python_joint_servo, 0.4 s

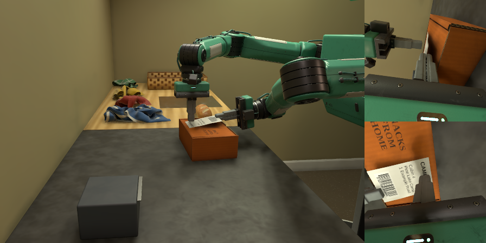R joints 99 13 -99 71 100 -86 -35, 689 -27 101, 1 0 -100, 100 2 1, 0. L joints 91 7 -115 114 6 -106 26, 587 -40 95, 99 3 -14, -14 0 -99, 0. Torso joints 514. Base. Camera 886 963 382, -16 -95 -28, -99 16 0
right.servo_j([1.730, 0.234, -1.734, 1.231, 1.752, -1.495, -0.615])
right.gripper.move(0.000)
left.servo_j([1.583, 0.124, -2.001, 1.997, 0.098, -1.852, 0.453])
left.gripper.move(0.000)
torso.move(0.514)
base.move(0.000, 0.000, 0.000)

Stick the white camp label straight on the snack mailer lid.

right.servo_j([1.707, 0.236, -1.741, 1.238, 1.733, -1.474, -0.609])
left.servo_j([1.580, 0.122, -2.003, 1.994, 0.097, -1.851, 0.454])
left.gripper.move(0.010)
